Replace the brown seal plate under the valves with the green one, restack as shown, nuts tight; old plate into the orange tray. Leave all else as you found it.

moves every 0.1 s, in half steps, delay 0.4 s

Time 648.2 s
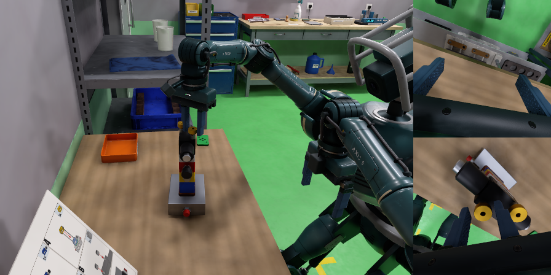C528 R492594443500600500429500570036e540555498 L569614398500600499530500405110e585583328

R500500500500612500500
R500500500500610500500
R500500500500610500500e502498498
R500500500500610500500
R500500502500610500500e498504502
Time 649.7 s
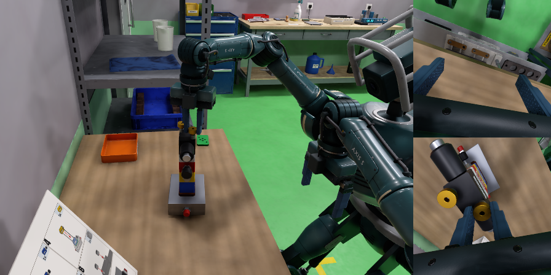C528 R492594443500600500598501481024e544550495 L569614398500600499530500405110e585583328

R500500498500388498500
R500498498500386498500
R500498498500386498500e491512505
R500498498500388498500
R500498498500388498500
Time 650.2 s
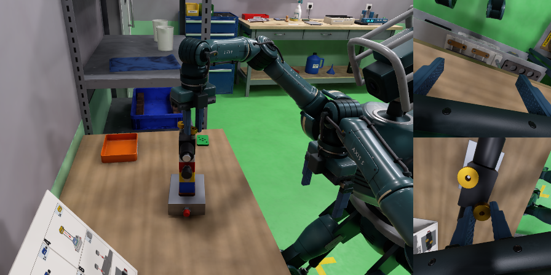C528 R492594443499600500563500578024e541554498 L569614398500600499530500405110e585583328

R500498498500388498500
R500498498500388500500
R501498496500388500500
R501498496500388500500e494508499
R501498496500386500500
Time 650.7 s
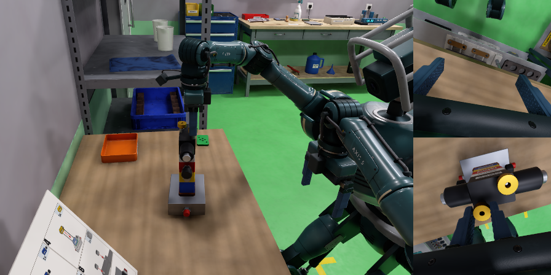C528 R492594443500600500476500597024e538558499 L569614398500600499530499405110e585583328

R501498496500386498500
R501498496500388498500
R501498496500386500500
R501498496498386500500
R501498496498388498500e496508499
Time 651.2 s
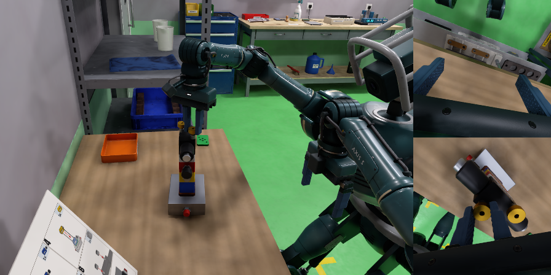C528 R492594443500600500405499531024e536562500 L569614398500600499530499405110e585583328

R503498496500388498500
R503498496500388498500
R503498496500386498500e502496498
R503500496500386498500
R503500496500388498500
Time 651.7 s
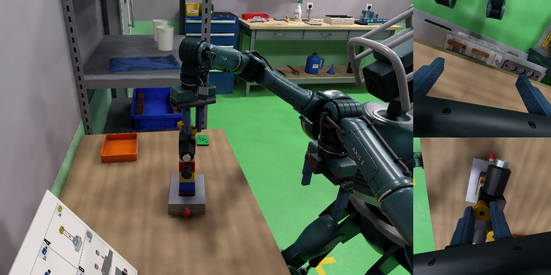C528 R492594443499600500424500435024e534564500 L569614398500600499530499405110e585583328

R503498496500386498500
R503498496500388498500e497506495
R503498496502396500500
R503500496500432500500
R503500496500474500500
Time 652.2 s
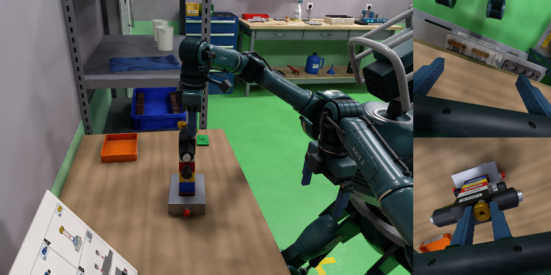C528 R492594443500600500526500404024e533566500 L569614398500600499530499405110e585583328

hold
hold
R503500496500502500515
R503500496500512500512
R500500498500548500500
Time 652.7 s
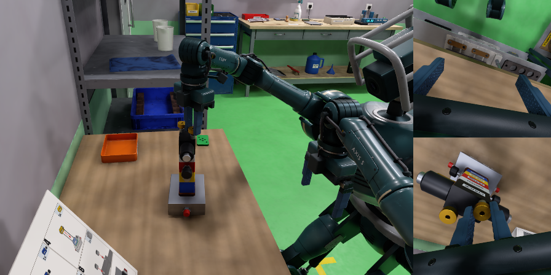C528 R492594443500600500569500428024e533567500 L569614398500600499530499405110e585583328

R500500502500588500500
R500500502500606500500
R500500500500610500500e508486499
R500500500500612500500
R500498500500612500500
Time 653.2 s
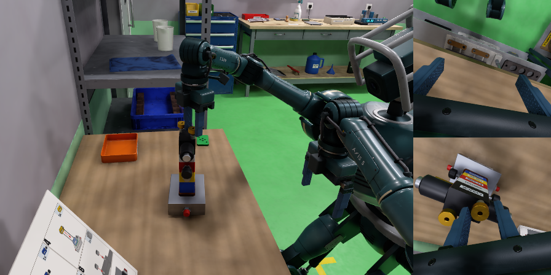C528 R492594443500600500541500409036e533566500 L569614398500600499530500405110e585583328

R500500500498612500500
R500500500500610502500
R500500500500612502500e510484502
R500500500500610500500
R500500500500608500500
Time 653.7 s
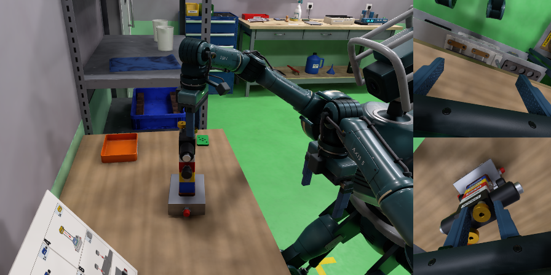C528 R492594443500600500443500417036e535563500 L569614398500600499530500405110e585583328

R500500500500610500500
R500500500500612502500e511484498
R500500500500610502500
R500500500500608500500
R500500500498612500500
